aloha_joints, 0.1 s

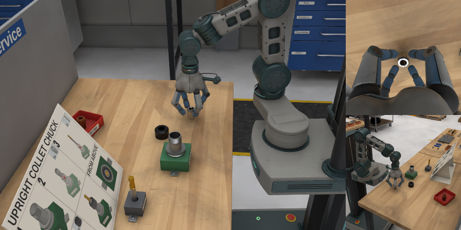R joints 78 -84 -2 125 0 57 -20, 382 -130 46, 0 0 -100, 89 45 0, 45, tips 0 -32 157, 31 0 157, 0 32 157, -31 0 157. Torso joints 538. Base. Camera 381 1015 834, 5 -81 -58, -100 -2 -5
[1.359, -1.468, -0.030, 2.175, -0.003, 0.994, -0.357, 0.28, 0.000, -0.032, 0.157, 0.031, 0.000, 0.157, 0.000, 0.032, 0.157, -0.031, 0.000, 0.157, 0.538, 0.000, 0.000, 0.000]

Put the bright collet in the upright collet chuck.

[1.360, -1.470, -0.032, 2.177, -0.002, 0.993, -0.357, 0.26, 0.000, -0.029, 0.157, 0.027, 0.000, 0.157, 0.000, 0.028, 0.157, -0.027, 0.000, 0.157, 0.538, 0.000, 0.000, 0.000]
